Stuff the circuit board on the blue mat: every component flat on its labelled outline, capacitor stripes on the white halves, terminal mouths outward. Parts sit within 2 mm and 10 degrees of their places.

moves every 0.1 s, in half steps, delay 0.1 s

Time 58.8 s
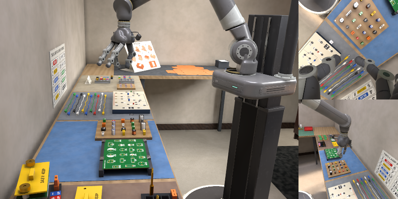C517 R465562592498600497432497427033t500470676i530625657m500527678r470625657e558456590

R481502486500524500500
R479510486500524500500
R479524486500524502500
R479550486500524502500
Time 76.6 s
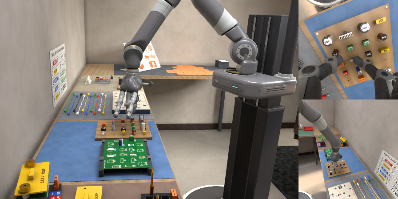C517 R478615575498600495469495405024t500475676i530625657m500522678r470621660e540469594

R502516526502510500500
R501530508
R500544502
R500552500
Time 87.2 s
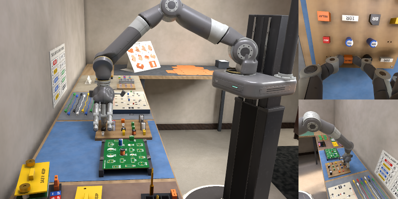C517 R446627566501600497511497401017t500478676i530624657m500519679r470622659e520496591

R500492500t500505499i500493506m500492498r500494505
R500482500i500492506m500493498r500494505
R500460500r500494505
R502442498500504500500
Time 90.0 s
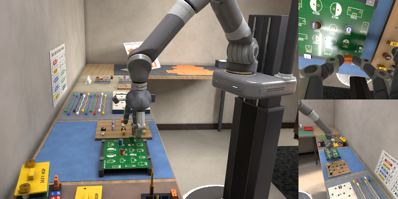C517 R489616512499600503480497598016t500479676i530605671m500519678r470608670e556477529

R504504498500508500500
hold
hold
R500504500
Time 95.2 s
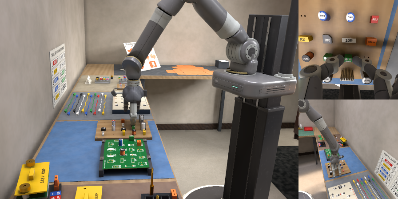C517 R480626570500600500489500599017t500479676i530624657m500519678r470625657e537476559

Rt500502499i500499501m500497499r500499501
Ri500494505m500496498r500496504
R500498500t500503499i500493506m500494498r500494505
R500492500i500492506r500494505
R500482500i500492506m500495499r500495504
R500466498r500495504
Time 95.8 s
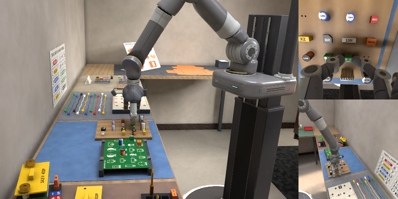C517 R480625570500600500489500599015t500480676i530618662m500518678r470620661e537476559

R500454496500496500500i500495503r500495504
R497464484500486500500
R491480469500472500500
R485492444500452500500
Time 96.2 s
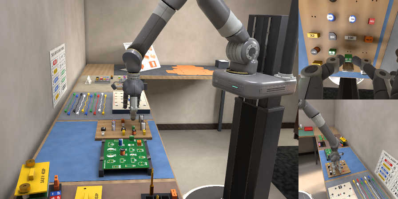C517 R480617569500600500484500599015t500480676i530611667m500518678r470614665e542471559

R481498424500436500500
R478500414500428500500
R478502412500424500500
R478500412500422500500
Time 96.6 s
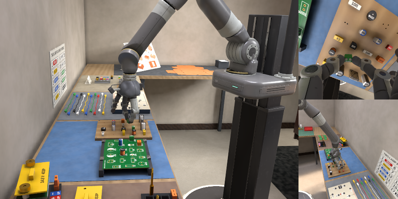C517 R476616553500600500442500581015t500480676i530611667m500518678r470614666e541473556

R478498410498424500500
R478500410498424500500
R478500414500426500500
R481500422500434500500
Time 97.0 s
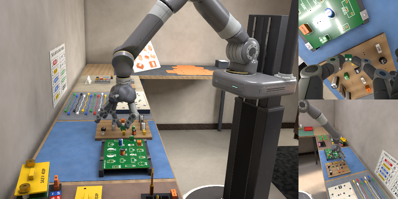C517 R471616533500600500406500534015t500480676i530611667m500518678r470614666e538478553

R486500434498444500500
R490500459498464502500
R494500481500482502500
R499500492
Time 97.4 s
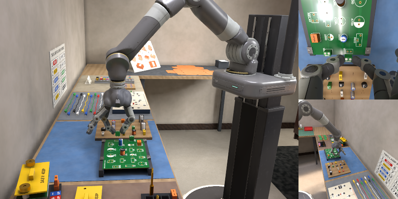C517 R467616519500600500400500492015t500480676i530611667m500518678r470614666e535482550

hold
hold
hold
R502504502
R502510502
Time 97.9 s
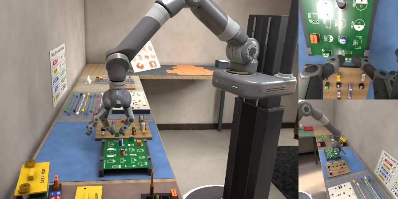C517 R467616518500600500401500489015t500480676i530611667m500518678r470614666e535483549

R500512502
R500512500
R500510500
R500508500
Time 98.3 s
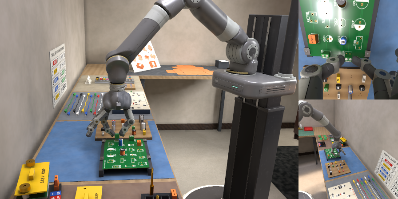C517 R467619518500600500401500489015t500480676i530611667m500518678r470614666e535484549

R500506500
R500506500
hold
hold
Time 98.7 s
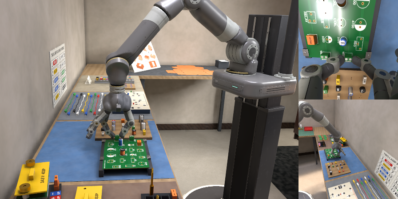C517 R467620518500600500401500489015t500480676i530611667m500518678r470614666e534485549

hold
R500504500
R500508500t500503499m500497499
Rt500501500m500499500
Rt500499500m500501500
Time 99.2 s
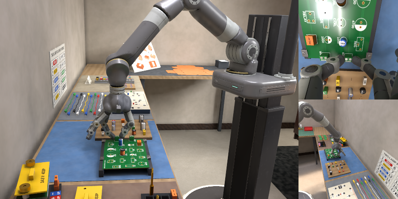C517 R467621518500600500401500489015t500480676i530611667m500518678r470614666e534486549

Rt500497500m500502500
Rt500496500m500503500
Rt500497500
Ri500504498r500503498
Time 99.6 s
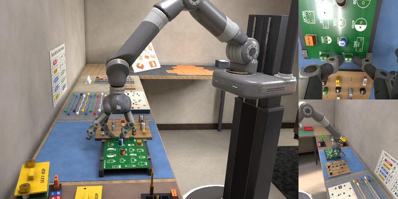C517 R467621518500600500401500489020t500477676i530611667m500521678r470614666e534486549

Ri500509494r500507495
R500498500i500510493r500508493
R500492500i500509493
R502482500i500506495r500505496
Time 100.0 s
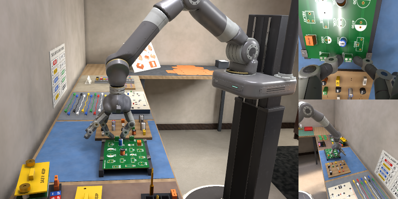C517 R467621518500600500401500489023t500476676i530619661m500522678r470618662e534486549

R502472502r500506495
R499470508t500502499i500502498m500498499r500506494
R500480526t500501500m500499500
R500494548t500501500m500499500r500503497
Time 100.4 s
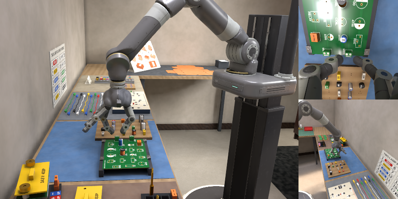C517 R467615519500600500401500489021t500476676i530624657m500521678r470622660e536482550

R499500574r500503497
R500500592498500502500r500503497
R501498600r500503497
R501498602r500503497
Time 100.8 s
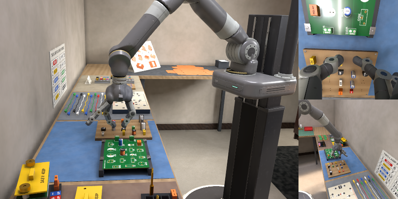C517 R467615537499600499401499489020t500477676i530624657m500521678r470619662e536478558

R501500602502500500500r500503497
R501502602502500502500r500503497
R499500602r500506494
R499504600
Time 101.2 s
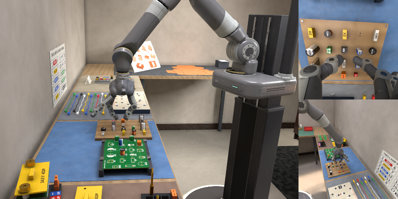C517 R468615560497600500401497489020t500477676i530624657m500521678r470617663e536474570

R500516592500500500500
R501530578500500502500
R501542554
R500548528
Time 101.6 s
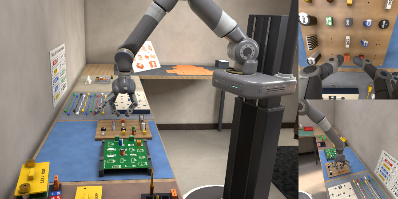C517 R468621580497600499401497489020t500477676i530624657m500521678r470619662e533476582

R499536510
R500520502
R500506500
hold
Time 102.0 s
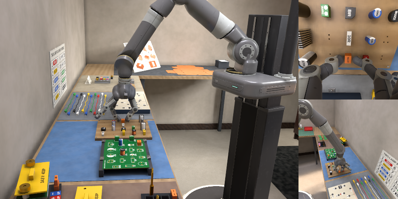C517 R468627581497600499401497489020t500477676i530624657m500521678r470619662e530479583

hold
Rt500505500m500495500
hold
Rt500505500m500495500
Rt500505500m500495500
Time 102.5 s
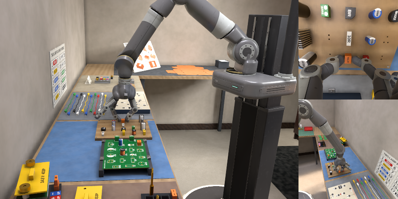C517 R468627581497600499401496489015t500480676i530624657m500518678r470619662e530479583

Rt500502499i500499501m500496498r500505495
Rt500503498i500493506m500493497r500502499
R500498500r500499501
R500490500t500506499i500492506m500492498r500497502
